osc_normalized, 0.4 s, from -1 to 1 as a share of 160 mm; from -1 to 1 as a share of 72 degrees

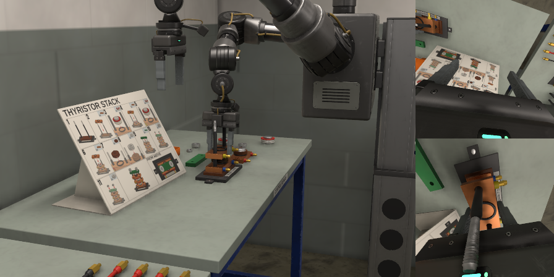R 414 0 81, 1 11 -99, -100 2 0, 54. L 449 311 328, 0 0 -100, 0 100 0, 110. Base. Camera -77 1574 487, 31 -92 -22, -95 -32 0

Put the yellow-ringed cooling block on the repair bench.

[0.003, -0.002, 0.044, 0.000, 0.000, 0.000, 0.20, 0.000, 0.000, 0.000, 0.000, 0.000, 0.000, -1.00, 0.000, 0.000, 0.000]
